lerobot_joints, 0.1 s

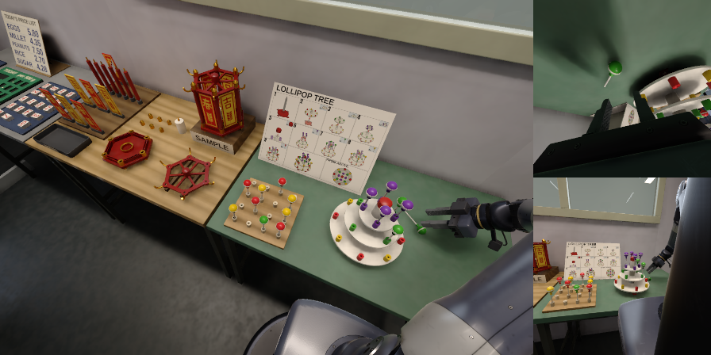R joints 29 59 74 41 67 49, 545 -115 80, 13 62 -77, -98 21 0, 41. Torso joints 539. Base. Camera 9 184 757, 55 26 -80, 42 -91 0
{"j1.pos": 29.1, "j2.pos": 59.3, "j3.pos": 74.1, "j4.pos": 41.2, "j5.pos": 66.7, "j6.pos": 49.3, "grip.pos": 37, "t1.pos": 539.0, "forward.pos": 0.0, "left.pos": 0.0, "turn_left.pos": 0.0}

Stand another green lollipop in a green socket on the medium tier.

{"j1.pos": 32.7, "j2.pos": 56.1, "j3.pos": 86.7, "j4.pos": 58.6, "j5.pos": 54.5, "j6.pos": 47.7, "grip.pos": 37, "t1.pos": 538.9, "forward.pos": 0.1, "left.pos": 0.1, "turn_left.pos": 0.0}
